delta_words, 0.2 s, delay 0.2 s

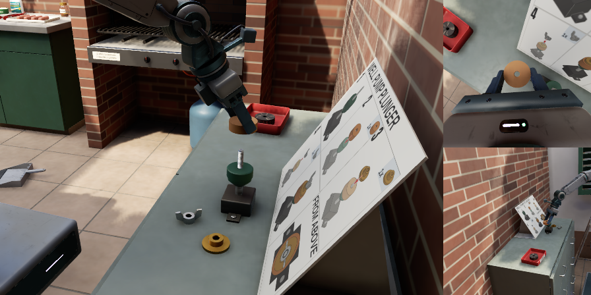R 46 296 732, 47 86 20, 39 0 -92, 56. Camera 432, 1 44 90, 100 -2 0

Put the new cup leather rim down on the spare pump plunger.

R left 7 up 23 near 87 cw 8 close 10
